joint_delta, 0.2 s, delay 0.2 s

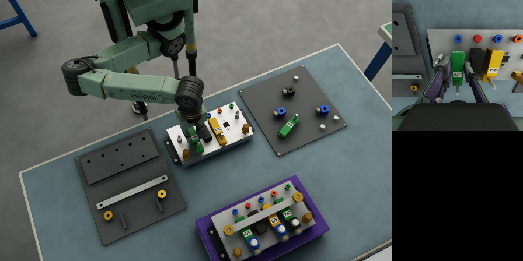R joints 74 106 -67 120 -64 101 52, 593 -64 84, 0 0 -100, 0 100 0, 25. Torso joints 573. Base. Camera 1079 -246 1149, -41 17 -90, 41 91 -2

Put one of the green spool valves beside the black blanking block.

R500493487511488490506475 B500500500
